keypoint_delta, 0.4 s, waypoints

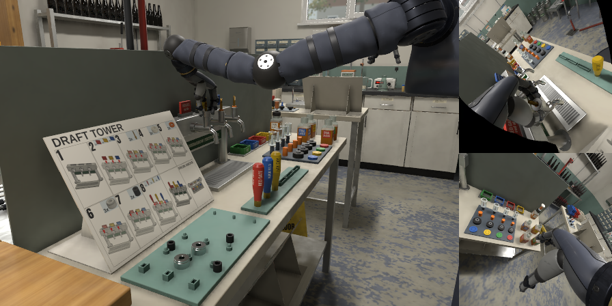R 632 7 1471, 0 100 0, -65 0 76, 96, tips 15 -12 123, 21 106 124, 4 106 125, -13 107 122, -28 104 102. L -76 161 1121, 0 100 0, -64 0 -77, 28, tips 16 -24 124, 24 -67 125, 5 -67 125, -10 -43 56, -22 -41 51. Base. Camera 1233, 0 26 97, 100 0 0

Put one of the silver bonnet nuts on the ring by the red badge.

R500500500 L500502499528499478471499522t499505500i500494500m500494500r500501504l500501503 B500500500
